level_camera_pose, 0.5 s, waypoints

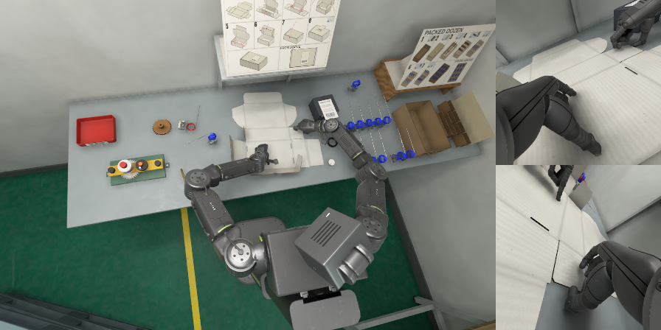R 391 1130 544, -13 98 17, -96 -17 23, 21, tips 12 15 92, 14 61 91, 5 36 63, -8 34 56, -18 33 50. L 210 1122 404, 41 91 2, 6 -1 -100, 61, tips 12 12 103, 12 -88 104, 6 -37 62, -9 -34 56, -18 -33 50. Base. Camera 1133, 9 95 29, 100 -9 0
R598783386487598517404483523021t500500500i500500500m500500500r500500500l500500500 L553781351541591502506499400061t500500500i500500500m500500500r500500500l500500500 B500500500

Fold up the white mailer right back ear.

R597781386486598517404483522007t503505498 L552783351541591503506501400046t491481502i500502500m500500499r500499500
